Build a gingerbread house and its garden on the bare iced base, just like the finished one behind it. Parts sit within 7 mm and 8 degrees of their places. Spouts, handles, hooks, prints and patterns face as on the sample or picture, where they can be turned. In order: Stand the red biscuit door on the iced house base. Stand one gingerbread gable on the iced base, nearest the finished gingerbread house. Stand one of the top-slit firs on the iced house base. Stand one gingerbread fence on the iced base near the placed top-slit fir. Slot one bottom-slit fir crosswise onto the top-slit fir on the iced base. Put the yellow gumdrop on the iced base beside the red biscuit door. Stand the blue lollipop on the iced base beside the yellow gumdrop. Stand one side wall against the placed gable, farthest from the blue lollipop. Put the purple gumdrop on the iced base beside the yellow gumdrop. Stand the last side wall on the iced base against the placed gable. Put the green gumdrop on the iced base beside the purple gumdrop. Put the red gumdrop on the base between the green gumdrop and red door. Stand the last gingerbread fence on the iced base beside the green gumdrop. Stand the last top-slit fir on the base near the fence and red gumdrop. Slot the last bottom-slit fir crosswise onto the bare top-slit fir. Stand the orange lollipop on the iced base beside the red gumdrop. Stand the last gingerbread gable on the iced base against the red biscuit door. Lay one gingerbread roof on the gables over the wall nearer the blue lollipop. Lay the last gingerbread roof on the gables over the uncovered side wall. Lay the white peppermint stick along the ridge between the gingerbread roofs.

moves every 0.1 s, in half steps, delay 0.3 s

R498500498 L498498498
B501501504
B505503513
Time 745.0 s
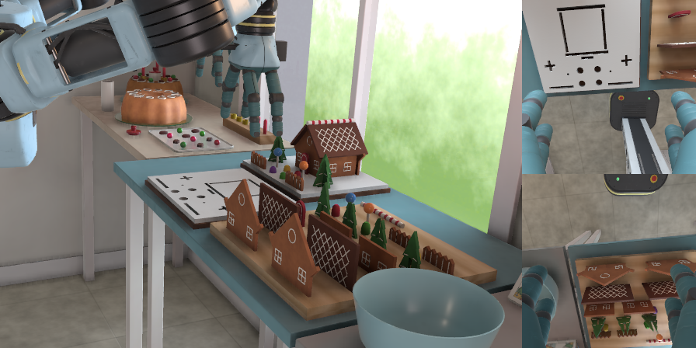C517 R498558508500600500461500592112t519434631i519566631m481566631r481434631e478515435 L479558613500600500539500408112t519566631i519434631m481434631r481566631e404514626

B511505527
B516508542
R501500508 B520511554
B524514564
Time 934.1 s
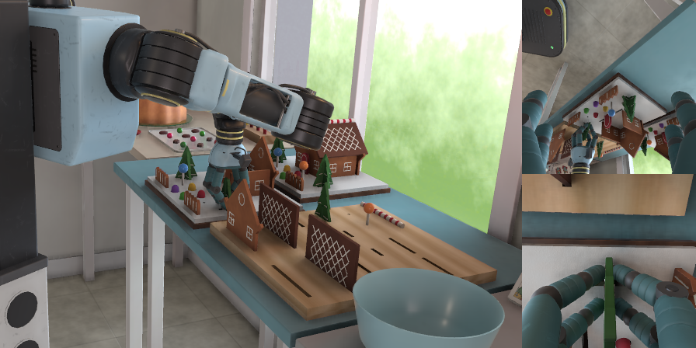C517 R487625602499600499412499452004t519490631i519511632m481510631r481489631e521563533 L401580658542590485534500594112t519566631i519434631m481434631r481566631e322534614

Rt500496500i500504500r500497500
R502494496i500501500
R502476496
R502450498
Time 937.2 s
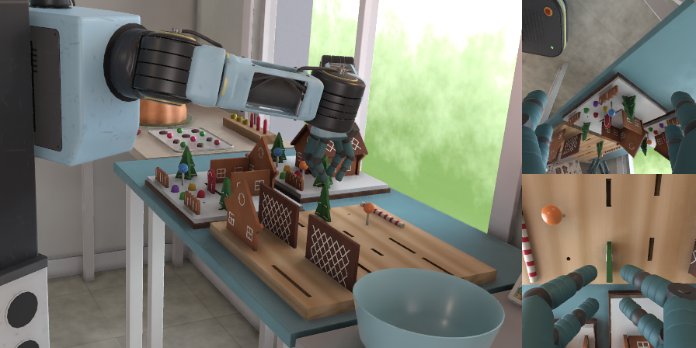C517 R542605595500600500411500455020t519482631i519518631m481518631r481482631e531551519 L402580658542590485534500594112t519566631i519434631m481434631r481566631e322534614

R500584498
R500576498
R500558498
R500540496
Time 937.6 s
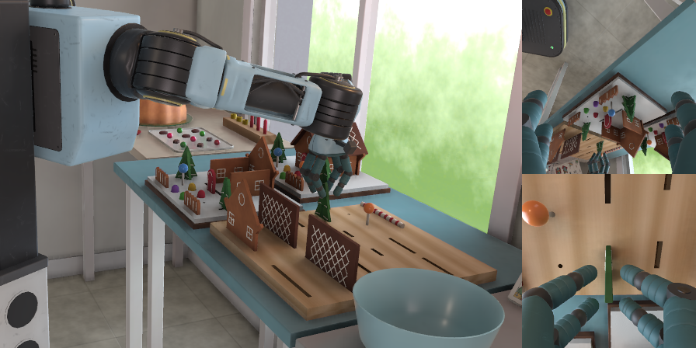C517 R542615596500600500411499455020t519482631i519518631m481518631r481482631e530554520 L402580658542590485534500594112t519566631i519434631m481434631r481566631e322534614

R498520496
hold
hold
hold
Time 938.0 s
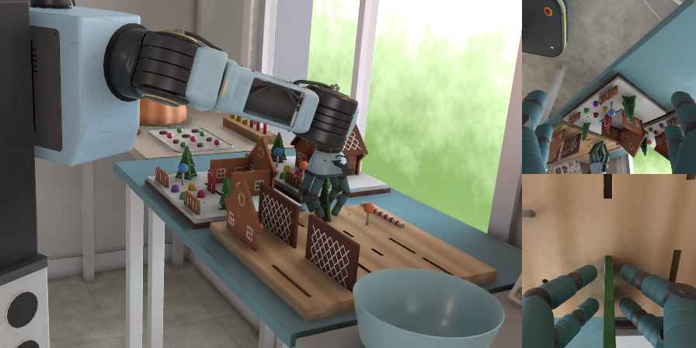C517 R542625595500600500411499455020t519482631i519518631m481518631r481482631e529558521 L402580658542590485534500594112t519566631i519434631m481434631r481566631e322534614

Rt500505500i500495500m500496500r500504500
hold
Rt500505500i500495500m500496500r500504500
Rt500505500i500495500m500496500r500504500
Rt500505500i500495500m500496500r500504500
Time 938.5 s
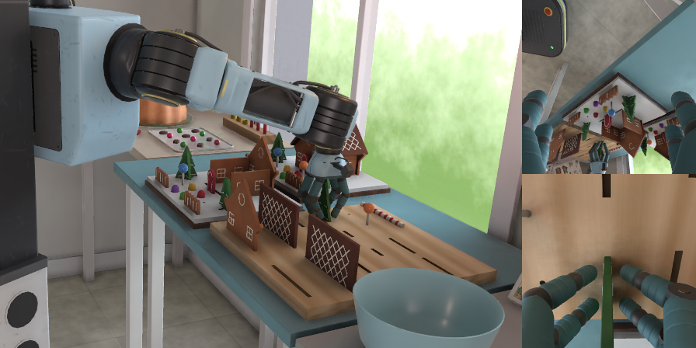C517 R541626595500600500411500455019t519482631i519518631m481518631r481482631e529559521 L402580658542590485534500594112t519566631i519434631m481434631r481566631e322534614

Rt500505500i500495500m500496500r500504500
R500500498t500505500i500495500m500496500r500504500
Rt500500499i500500499m500496501r500504501
Rt500500499i500500499m500501500r500504500
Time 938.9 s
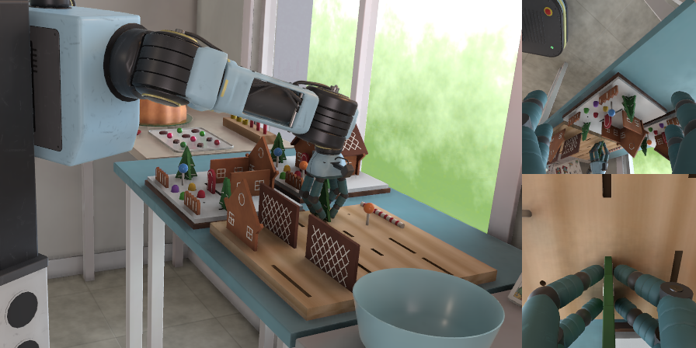C517 R541626595500600500411500455006t519489631i519512631m481513631r481487631e529559521 L402580658542590485534500594112t519566631i519434631m481434631r481566631e322534614

Rt500505498i500494497m500496498r500504498
Rt500509497i500488496m500491496r500508496
Rt500511496i500484494m500486494r500511494
R500496498t500509496
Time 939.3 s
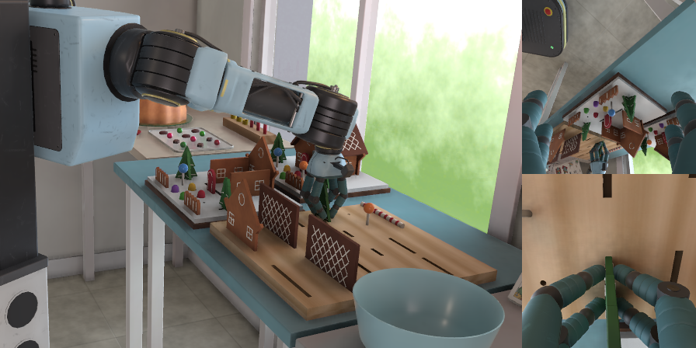C517 R541626595500600500411500455005t519490631i519511631m481511632r481490632e529559521 L401580658542590485534500594112t519566631i519434631m481434631r481566631e322534614

R500482498
R498462498i500486494r500511495
R488436499
R476418500502498500500
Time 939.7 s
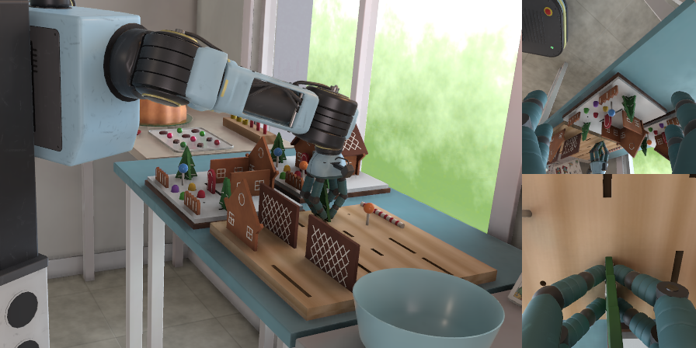C517 R541626595500600500411500455002t519492631i519510631m481509631r481491631e529559521 L402580658542590485534500594112t519566631i519434631m481434631r481566631e322534614

R464420501500486500500
R456436501500472500500
R452456503500460500500
R452470503500454500500
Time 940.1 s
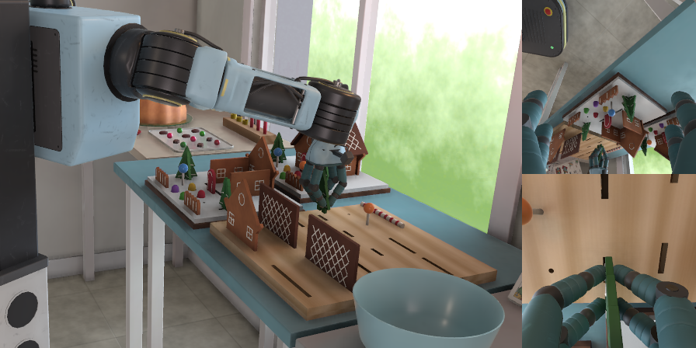C517 R540617596500600500411500455002t519492631i519510631m481509631r481491630e530556519 L402580658542590485534500594112t519566631i519434631m481434631r481566631e322534614

R452478505500452500500
R450482504498450502500
R450486504498450502500e497490514
R448488504500450502500
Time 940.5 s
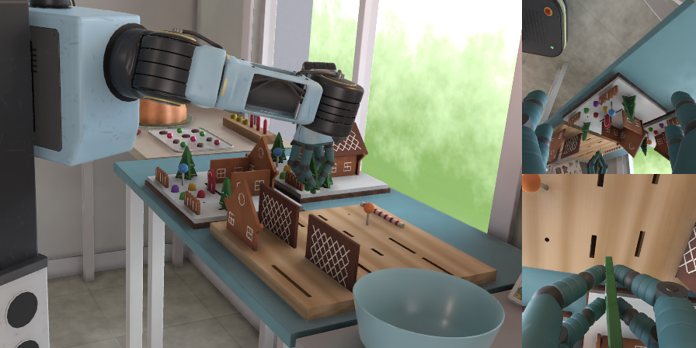C517 R532608597501600501422501438002t519492631i519510631m481509631r481491630e531553519 L401580658542590485534500594112t519566631i519434631m481434631r481566631e322534614

R450488504500452500500
R448488504500452500500
R450490502500450500500
R450490504500450500500
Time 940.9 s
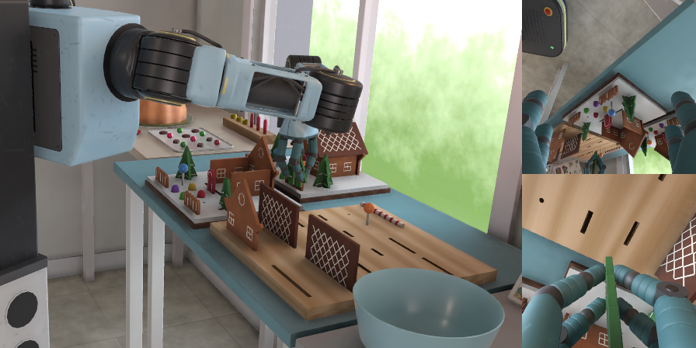C517 R524605598500600500443500418002t519492631i519510631m481509631r481491630e531551521 L402580658542590485534500594112t519566631i519434631m481434631r481566631e322534614

R450488504500450502500
R448488504500452502500
R450488504500452502500
R450488504500452500500
